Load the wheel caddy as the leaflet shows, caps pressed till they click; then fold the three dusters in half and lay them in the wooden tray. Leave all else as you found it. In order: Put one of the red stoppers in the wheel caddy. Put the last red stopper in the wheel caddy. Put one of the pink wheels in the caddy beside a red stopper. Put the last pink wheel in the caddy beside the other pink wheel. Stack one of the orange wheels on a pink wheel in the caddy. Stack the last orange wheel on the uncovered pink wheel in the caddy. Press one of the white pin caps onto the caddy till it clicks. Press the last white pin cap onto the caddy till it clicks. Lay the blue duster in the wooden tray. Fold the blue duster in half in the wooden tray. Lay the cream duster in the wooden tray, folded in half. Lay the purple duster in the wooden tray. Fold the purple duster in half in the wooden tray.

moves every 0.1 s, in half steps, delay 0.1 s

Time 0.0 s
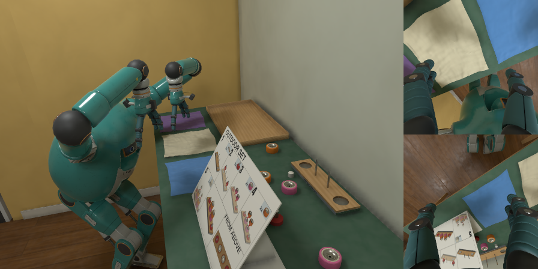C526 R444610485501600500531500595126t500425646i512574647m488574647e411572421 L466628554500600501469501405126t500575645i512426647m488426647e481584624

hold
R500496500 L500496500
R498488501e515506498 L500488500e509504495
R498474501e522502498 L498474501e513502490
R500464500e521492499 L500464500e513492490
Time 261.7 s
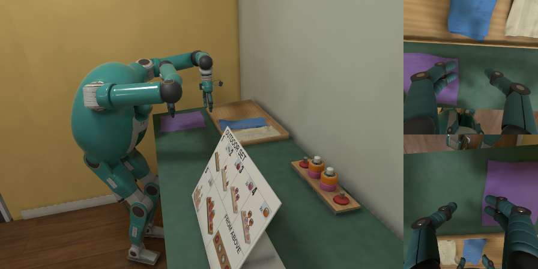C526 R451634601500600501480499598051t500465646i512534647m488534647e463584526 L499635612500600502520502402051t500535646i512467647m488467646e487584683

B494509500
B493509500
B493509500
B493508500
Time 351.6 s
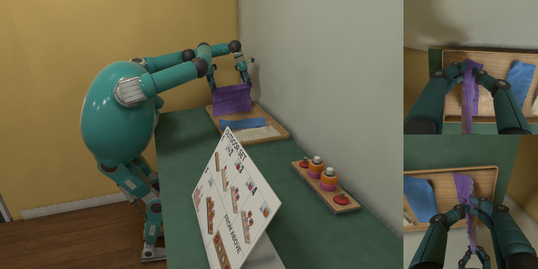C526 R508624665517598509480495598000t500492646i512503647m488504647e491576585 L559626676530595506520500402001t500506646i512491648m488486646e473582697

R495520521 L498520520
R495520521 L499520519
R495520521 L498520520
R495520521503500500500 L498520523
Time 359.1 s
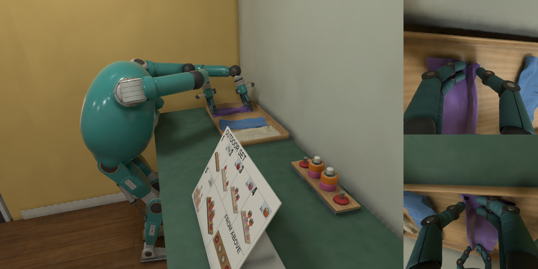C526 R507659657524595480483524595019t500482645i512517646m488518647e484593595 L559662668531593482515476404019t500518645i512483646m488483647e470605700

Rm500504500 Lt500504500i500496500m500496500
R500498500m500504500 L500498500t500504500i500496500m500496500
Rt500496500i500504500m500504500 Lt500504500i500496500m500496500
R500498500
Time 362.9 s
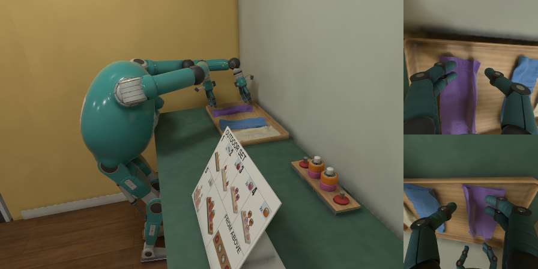C526 R507647659524596485482519597053t500464645i512535646m488535647e486587594 L558651672531594485517479404054t500536645i512465647m488465647e469599702

R499470504506500502500t500496500i500504500m500504500 L497474500t500504500i500496500m500496500
R500472503504500501500t500495500i500506500m500506500 L499476502503500502500t500506500i500494500m500494500
R500476503504500501500m500504500 L498482503t500504500i500496500m500497500
R499482504t500496500m500504500 L499488502t500504500i500496500m500496500
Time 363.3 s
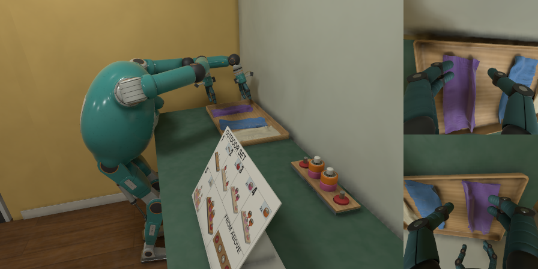C526 R506641660523597489482515597064t500459645i512540646m488540647e487583592 L557646673530595487517482403065t500541645i512460647m488460647e470596702

R500488503i500502500 L499492502501500498500t500502500i500498500m500498500
L499494502
R500498500
hold
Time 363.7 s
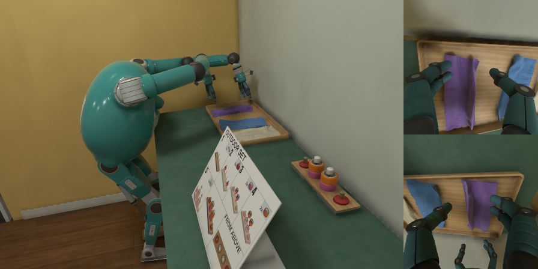C526 R506639661523597490482514597069t500456645i512542646m488543647e487582592 L557644673530595488517482403069t500544645i512457647m488458647e469595703

hold
R504502498t500498500i500502500m500502500 L501502496500500503500t500502500i500498500m500498500
R510506497t500496500i500504500m500504500 L500502493t500504500i500496500m500496500
R515510493t500495500i500505500m500505500 L501504488501500506500t500505500i500495500m500495500
R517512493t500497500 L502506487501500506500
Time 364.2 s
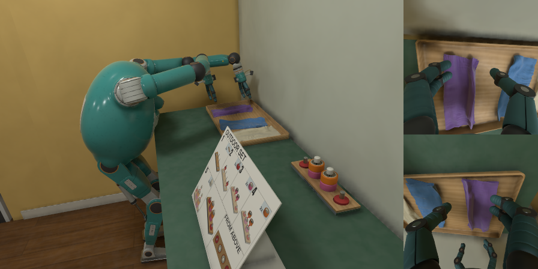C526 R507639660523597490482514597072t500454645i512544646m488544647e487582592 L557644672529595488517483403072t500545646i512456647m488456647e470595702

R519514491t500495500i500506500m500506500 L505508484501500506500t500505500i500494500m500494500
R519516491t500497500i500504500m500504500 L502512487500500507500i500496500m500496500
R515518493t500493500i500507500m500507500 L501514486500502507500t500507500i500493500m500493500
R514520495t500497500i500503500m500503500 L501516488501502506500t500503500i500497500m500497500
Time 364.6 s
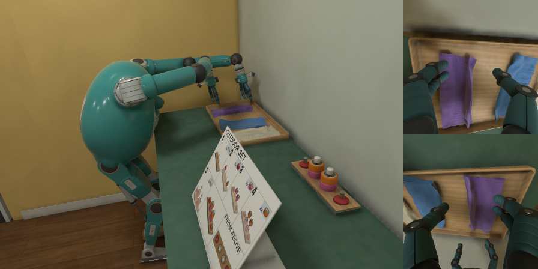C526 R511642659523597490482514597081t500450645i512549646m488549647e488584590 L558646670525596489518484403082t500550646i512451647m488451647e472595697

R511522495t500492500i500507500m500507500 L501518491501500506500t500507500i500493500m500492500
R510522497t500498500i500502500m500502500 L502518494501500506500t500502500i500498500m500498500
R507522497t500492500i500508500m500508500 L502520494501500506500t500508500i500492500m500492500
R504524498t500498500i500502500m500502500 L501520496501500506500t500502500i500498500m500498500
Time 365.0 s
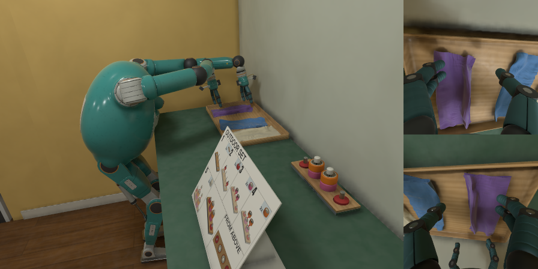C526 R514647658523597490482514597095t500443646i512555647m488555647e489587590 L558650667520597488518485403095t500557646i512445647m488444647e474596693

R502526497t500493500i500507500m500507500 L501522498501500506500t500507500i500493500m500493500
R501526498 L500524500
R500524500 L500526500500500503500
R499524502 L500524500
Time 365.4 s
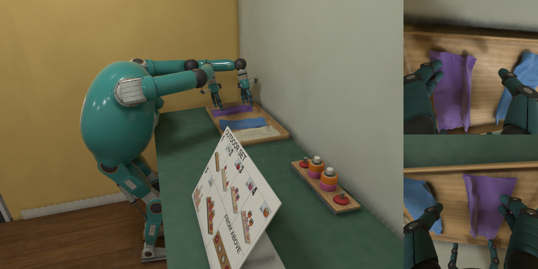C526 R514652657523597490482515597106t500437646i512561647m488561647e489590590 L558655667516598489518486403107t500563646i512439647m488439647e476597689

R500518500 L502518501
R500512500 L500512500
L500506500
hold
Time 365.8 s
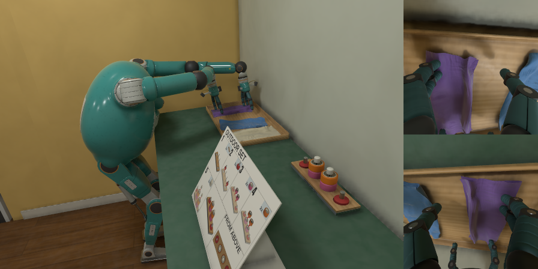C526 R514656657523597490482515597110t500436645i512563647m488563647e488592590 L558659667516598489518486403110t500564646i512437647m488437647e476599688

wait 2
R500502500 L500502500
hold
R500504500e500494500 L500504500
R500506500 L500506500
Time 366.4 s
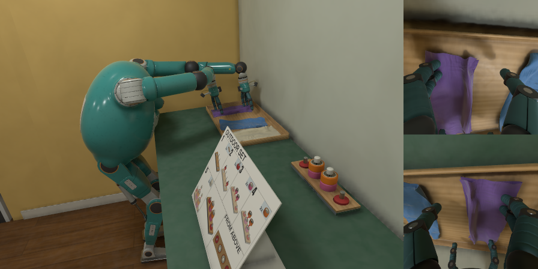C526 R514656657523597490482514597110t500436645i512563647m488563647e488592590 L558659667516598489518486403110t500564646i512437647m488437647e476599688

R500506500 L500506500
R500506500 L500504500
R500504500 L500504500
R500504500 L500504500
